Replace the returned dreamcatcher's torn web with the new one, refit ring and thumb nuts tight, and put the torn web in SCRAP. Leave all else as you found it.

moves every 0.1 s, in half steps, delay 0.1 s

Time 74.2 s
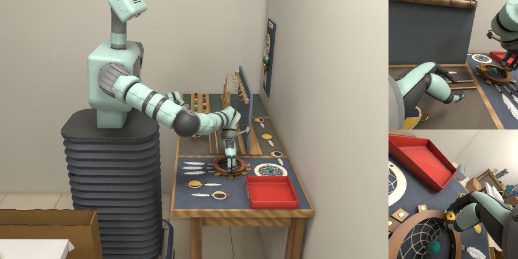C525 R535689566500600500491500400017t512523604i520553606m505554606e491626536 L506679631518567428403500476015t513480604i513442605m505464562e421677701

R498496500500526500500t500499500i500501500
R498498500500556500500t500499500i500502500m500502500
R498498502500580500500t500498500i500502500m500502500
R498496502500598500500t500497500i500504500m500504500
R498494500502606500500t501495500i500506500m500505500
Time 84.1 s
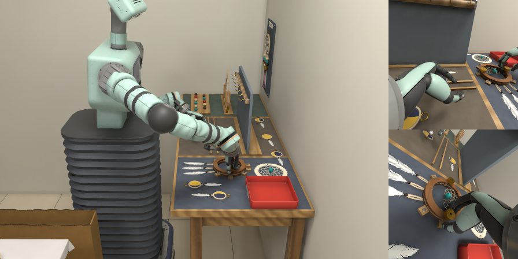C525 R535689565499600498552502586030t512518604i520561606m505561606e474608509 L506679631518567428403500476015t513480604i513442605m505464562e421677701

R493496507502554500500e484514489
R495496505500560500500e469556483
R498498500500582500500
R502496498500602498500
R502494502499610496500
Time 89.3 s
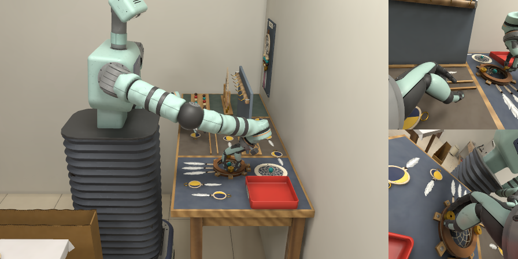C525 R535688566499600500404499527017t512524604i520554605m505554605e495620539 L506679631518567428403500476015t513480604i513442605m505464562e421677701

R498494500498438500500
R498492500500438500500e509492519
R498492500500438500500e508488511
R498492500498438500500
R496494501500438500500
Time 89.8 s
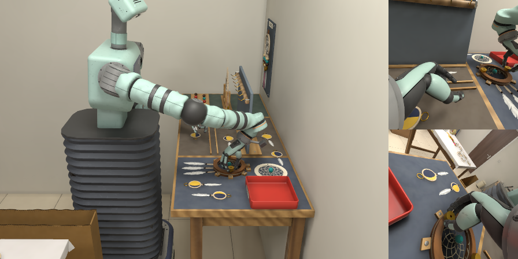C525 R535688566500600500406500467017t512524604i520553605m505554605e498618544 L506679631518567428403500476015t513480604i513442605m505464562e421677701

R498492500500440500500
R498492500500448498500
R496492501500458498500
R498494500500476500500
R498496500500492500500
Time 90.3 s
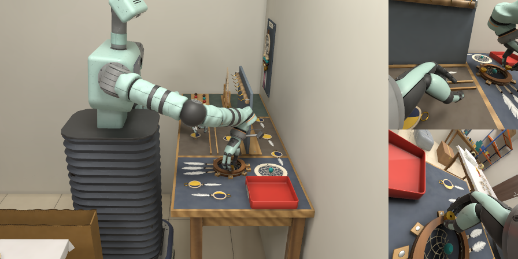C525 R535686566500600500435500424017t512524604i520553605m505554605e497619541 L506679631518567428403500476015t513480604i513442605m505464562e421677701

hold
hold
R498490500500524500500
R498484498500546500500
R496480489500554500500
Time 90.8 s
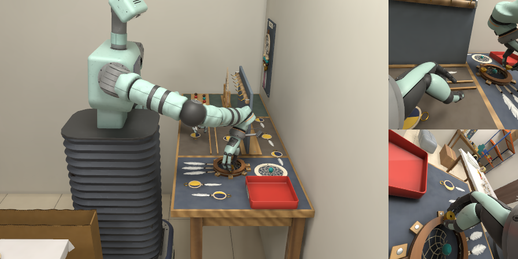C525 R535686566500600500433500426017t512524604i520553605m505554605e497618541 L506679631518567428403500476015t513480604i513442605m505464562e421677701

R492484475500556500500
R488498455500562500500
R484516446500568500500
R489532459500564500500
R495540481500552500500
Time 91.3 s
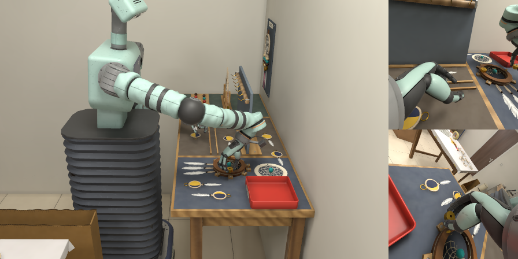C525 R533685557500600500403500475017t512524604i520553605m505554605e495616536 L506679631518567428403500476015t513480604i513442605m505464562e421677701

R497536494500530500500
R496524501
R496512503
hold
hold
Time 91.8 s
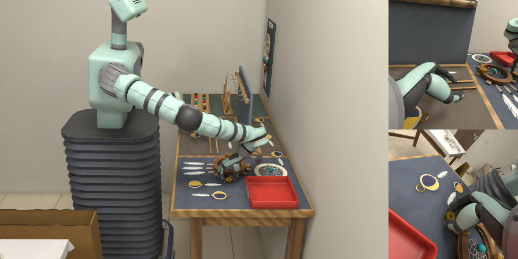C525 R532694554500600500400500501017t512524604i520553605m505554605e494622536 L506679631518567428403500476015t513480604i513442605m505464562e421677701

hold
Rt502511497i499494498m500495498
Rt501504499i500498499m500498499
Rt500499500i500501500m500501500
Rt500499500i500501500
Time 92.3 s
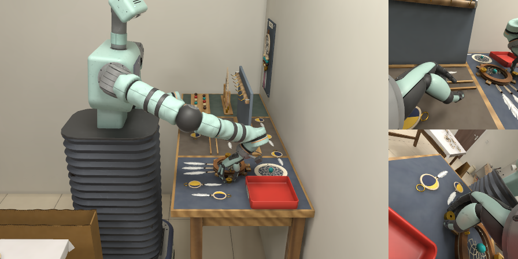C525 R532694555500600500400500500019t512523604i520554605m505555605e494622536 L506679631518567428403500476015t513480604i513442605m505464562e421677701

Rt500498500i500502500m500502500
Rt500498500i500503500m500503500
Rt500494500i500507500m500506500
Rt500495500
Rm500504500
hold
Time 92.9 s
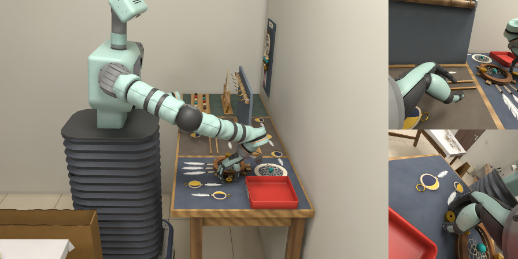C525 R532694554500600500400500500031t512517604i520561605m505561605e494622536 L506679631518567428403500476015t513480604i513442605m505464562e421677701

R498494500
R498482500t501500500m501501500
R498472500500506500500
R498468500500534500500
R498468500500566500500
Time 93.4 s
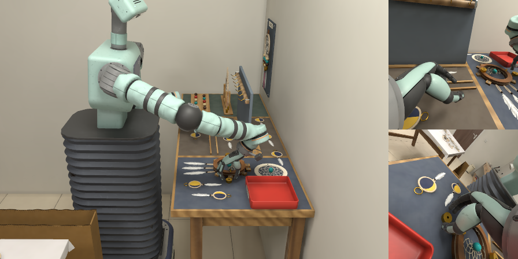C525 R532691554500600500400500506033t513516604i520562605m506563605e493620535 L506679631518567428403500476015t513480604i513442605m505464562e421677701

R497466505500592500500
R498466513502608500500
R499474527502612498500e456478435
R499482543502614500500e453478439
R501490551502614500500
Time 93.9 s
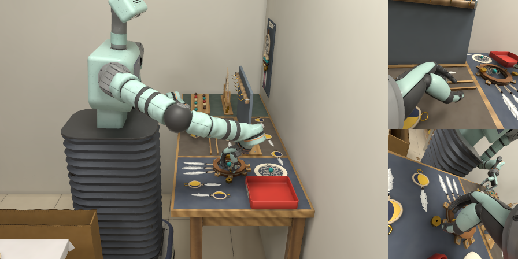C525 R532683559500600499446501584033t513516604i520562605m506563605e485614521 L506679631518567428403500476015t513480604i513442605m505464562e421677701

R503496550502614498500
R502496548502610498500
R502496548502604498500e489450484
R501496542502588498500e513434504
R498494535504566497500e519448513
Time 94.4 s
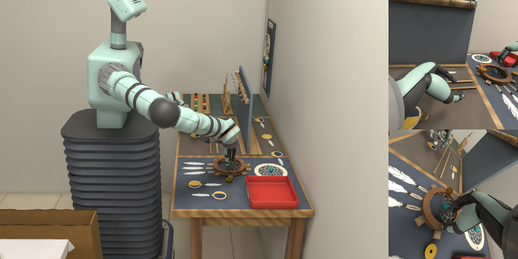C525 R534683571499600498545502590033t513516604i520562605m506563605e476606510 L506679631518567428403500476015t513480604i513442605m505464562e421677701

R495494531502554500500e505494503
R497496531502554500500e491542494
R500498535500572500500e487590498
R503496540500596498500e502604520
R506494546499610496500
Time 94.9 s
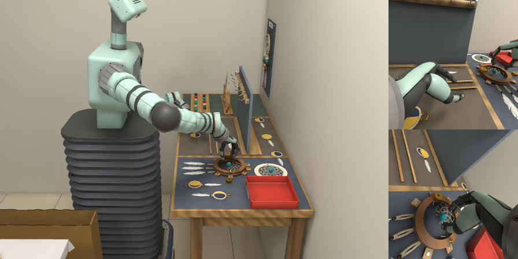C525 R533683580498600499589503546033t513516604i520562605m506563605e476609511 L506679631518567428403500476015t513480604i513442605m505464562e421677701

R505494552499614496500
R503496552500614498500
R500498549500614498500e559550617
R498500537498590498500
R497502519496552499500
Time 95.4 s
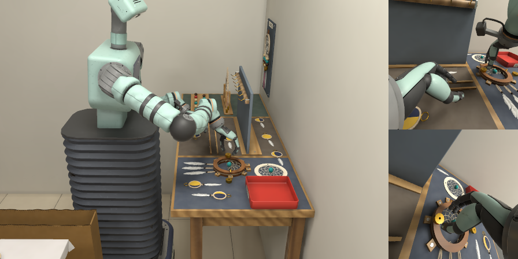C525 R535683593500600501584501445033t513516604i520562605m506563605e489629533 L506679631518567428403500476015t513480604i513442605m505464562e421677701

R497504507498530500500
R497504505500524500500
R499502516502520498500e469582544
R500502510500524500500e419658569
R496510491498526502500e414638576
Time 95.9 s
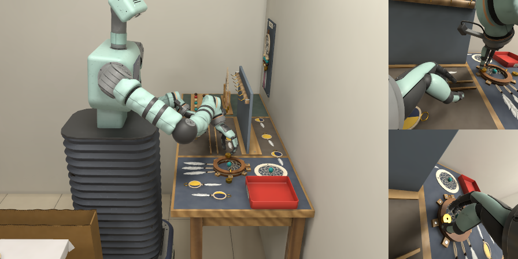C525 R535684597501600501565500424033t513516604i520562605m506563605e490638546 L506679631518567428403500476015t513480604i513442605m505464562e421677701

R494518489498516500500e449568544
R495518497e484518511
R498514498e496502501
R498510498e496502499
R498504498e498502500
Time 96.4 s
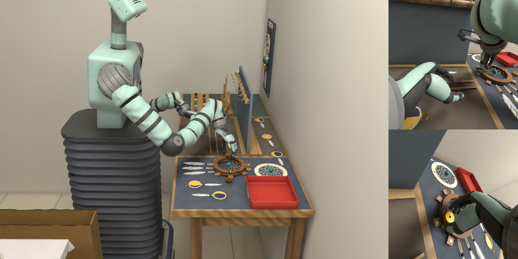C525 R535688595500600500557500418033t513516604i520562605m506563605e478656556 L506679631518567428403500476015t513480604i513442605m505464562e421677701

hold
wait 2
Rt500505500i500496500m500495500
hold
Ri500496500
Rt500504500i500496500m500495500
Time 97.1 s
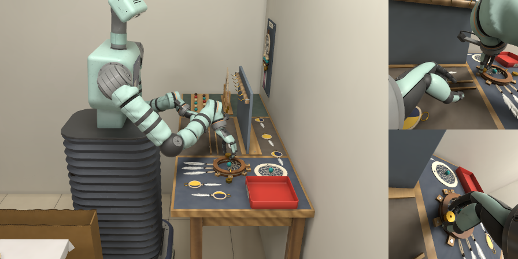C525 R535689595500600500557500418027t513519604i520559605m506559605e477657556 L506679631518567428403500476015t513480604i513442605m505464562e421677701

Ri500496500m500496500
Rt500498500i500496500m500495500
Rt500498500i500496500m500495500
Ri500495500m500501500
hold
Rt500505499i499498499m499497499
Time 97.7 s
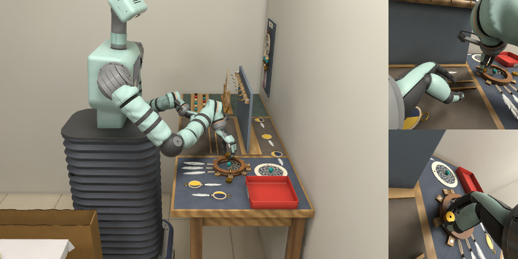C525 R535689595500600500557500418022t513519604i521553605m506554605e477657556 L506679631518567428403500476015t513480604i513442605m505464562e421677701

Rt501514497i498495498m499492498
Rt501514497
R498496500500480500500t501512497
R498496500500452500500t501513497i499493498m500493497
R498498500500426500500t501515495i499492497m500492496
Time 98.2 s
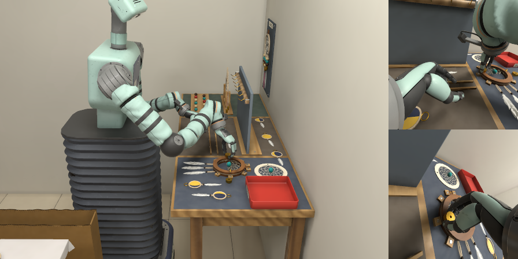C525 R535689595500600500566500425018t513522604i520553605m505553605e478655553 L506679631518567428403500476015t513480604i513442605m505464562e421677701

R498498498500408500500t500517495i499491497m500491496
R498496498500400500500t500520494i499490497m500490496
R498496500500398502500t500522492i498489496e495432414
R498496500500398502500i498489496
R498496500502398502500m499489495
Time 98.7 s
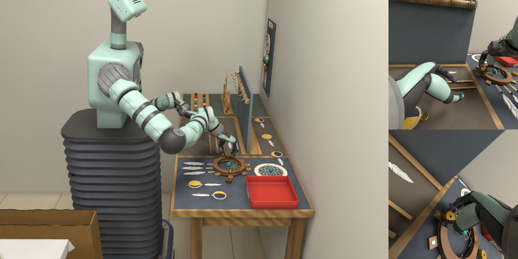C525 R535689595500600499600500504017t514523604i520552605m505552605e480639529 L506679631518567428403500476015t513480604i513442605m505464562e421677701

R498498500502396502500t500521493
R498498498500396502500
R498498498500402500500
R500498498502410500500
R501498496500410500500
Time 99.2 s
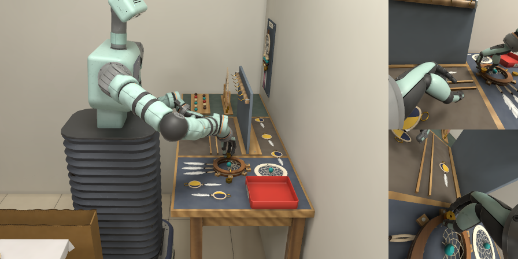C525 R534689595500600499554501584016t514523604i520553605m504552605e482622520 L506679631518567428403500476015t513480604i513442605m505464562e421677701

R502498498500404502500
R500498498500400502500t498520493
R500498498502398502500
R500498498500396502500
R498498500500398500500
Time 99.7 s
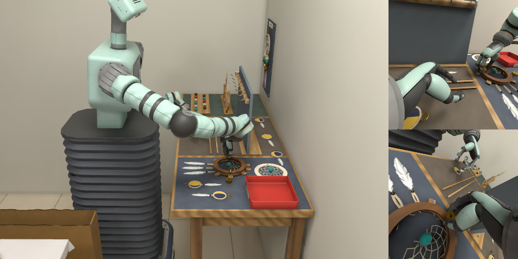C525 R535689595500600500465500594016t514524604i520553605m504553605e489624530 L506679631518567428403500476015t513480604i513442605m505464562e421677701

R498498500498402500500
R500496500498414500500
R500496500498436500500
R498496500498466500500
Rt498519493
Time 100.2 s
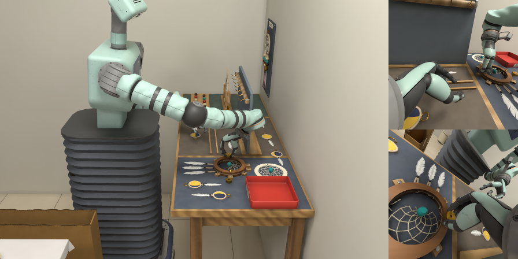C525 R535689595500600500411500545016t513524604i520553605m504553605e498625551 L506679631518567428403500476015t513480604i513442605m505464562e421677701

Rt497514495i499490497m501490496
Rt497512496i499491497m501491496
Rt499508498i499495499m500494498
R500498500500502500500t501502500i499500500m499499500
R500498500500516500500t502500500i499502500m499500500
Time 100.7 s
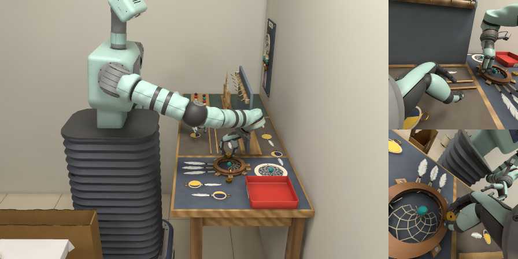C525 R535689595500600500410500543018t511523604i520553605m505553605e498624553 L506679631518567428403500476015t513480604i513442605m505464562e421677701

R498498500500546500500t501499500i500502500m499501500e491498459
R498498500500574500500t501499500i500502500m499501500
R498498498500596500500t500498500i500502500m500502500
R498496498502610498500t501496500i500505500m500506499
R498496498502614498500t500497500m501505499e452490411
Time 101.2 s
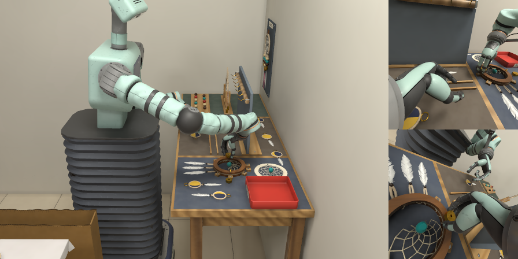C525 R535689595500600499452501588023t512521604i520557605m504556606e494625539 L506679631518567428403500476015t513480604i513442605m505464562e421677701

R498496498502610500500i500504500
R498496500502602500500i500501500m501501500
R496498503502594498500
R495498505502586500500e482496477
R495496505504584499500e467550486
